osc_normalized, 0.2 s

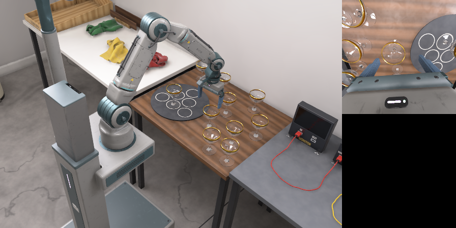R 524 -149 161, 0 1 -100, -3 100 1, 110. Base. Camera -602 -916 1220, 56 51 -65, 69 -73 3

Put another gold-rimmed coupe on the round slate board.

[0.002, -0.076, -0.078, -0.006, -0.005, -0.027, -1.00, 0.000, 0.000, 0.000]
